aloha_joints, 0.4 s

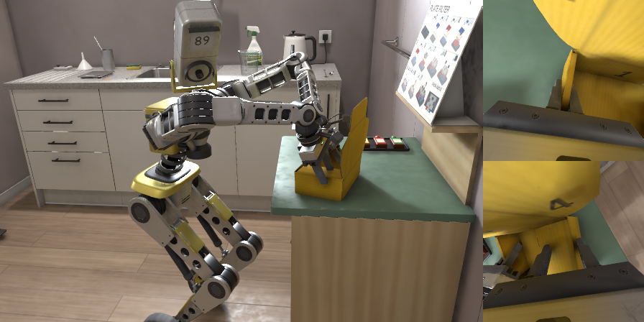R joints 120 35 -117 96 -69 55 -120, 518 -100 875, 28 31 -91, -6 -94 -34, 50. L joints 117 27 -123 106 -110 56 -96, 536 96 825, 58 -4 -81, -7 -100 0, 9. Torso joints 237. Base. Camera 757 -1172 1348, -40 84 -37, 91 41 -4
[2.049, 0.469, -2.147, 1.850, -1.913, 0.970, -1.681, 0.08, 2.095, 0.619, -2.048, 1.683, -1.208, 0.954, -2.095, 0.45, 0.237, 0.000, 0.000, 0.000]

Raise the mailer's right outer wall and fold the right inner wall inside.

[2.041, 0.469, -2.152, 1.853, -1.932, 0.963, -1.670, 0.00, 2.187, 0.461, -2.183, 1.788, -1.507, 0.951, -1.795, 0.37, 0.236, 0.000, 0.000, 0.000]
